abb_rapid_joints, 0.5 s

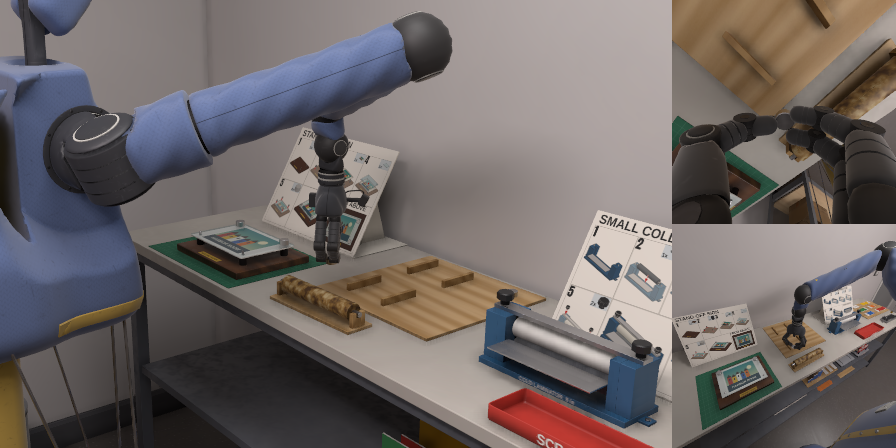R joints 116 35 -121 121 -67 10 -46, 652 -160 88, 0 -1 -100, -78 -62 0, 12, tips 0 -19 159, 15 16 161, -15 14 160. Torso joints 694. Camera -678 -1639 766, 64 71 -29, 74 -67 1
MoveAbsJ [115.8,34.8,-120.8,120.7,-66.9,10.1,-46.1], vmax, fine, tool0;
g_MoveTo 11.7;
Set_thumb [0.0,-19.4,158.6];
Set_index [15.2,16.1,160.6];
Set_middle [-15.2,13.6,160.4];
Set_torso [694.5];

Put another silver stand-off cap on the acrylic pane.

MoveAbsJ [115.1,21.3,-117.8,118.3,-63.4,12.0,-77.2], vmax, fine, tool0;
g_MoveTo 0.0;
Set_thumb [0.0,-15.0,156.5];
Set_index [15.2,10.8,157.7];
Set_middle [-15.2,9.7,158.5];
